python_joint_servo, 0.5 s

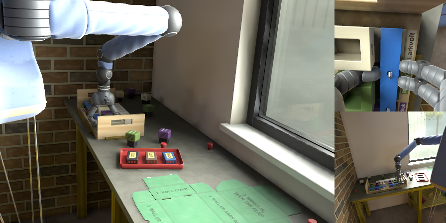R joints 91 7 -115 101 -62 -4 28, 632 135 899, 0 5 -100, -91 42 2, 27, tips 0 -26 157, 15 23 159, -15 24 160. Torso joints 842. Base. Camera -478 -1319 1518, 71 65 -28, 69 -72 6
arm.servo_j([1.588, 0.117, -2.014, 1.767, -1.088, -0.070, 0.495])
arm.gripper.move(0.027)
arm.move_thumb(0.000, -0.026, 0.157)
arm.move_index(0.015, 0.023, 0.159)
arm.move_middle(-0.015, 0.024, 0.160)
torso.move(0.842)
base.move(0.000, 0.000, 0.000)

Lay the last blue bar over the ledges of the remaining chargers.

arm.servo_j([1.586, 0.119, -2.015, 1.767, -1.086, -0.071, 0.492])
arm.gripper.move(0.037)
arm.move_thumb(0.000, -0.032, 0.157)
arm.move_index(0.015, 0.029, 0.159)
arm.move_middle(-0.015, 0.028, 0.159)
